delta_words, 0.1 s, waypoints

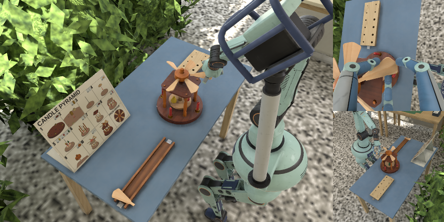R 218 945 1047, -1 87 50, 50 43 -75, 41, tips 0 -30 146, 24 13 146, -25 13 146. Base. Camera 1186, 1 76 65, 100 -1 0

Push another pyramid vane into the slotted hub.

R left 3 tipaway 0 close 14t500508498i492495497m510493496 B500500500
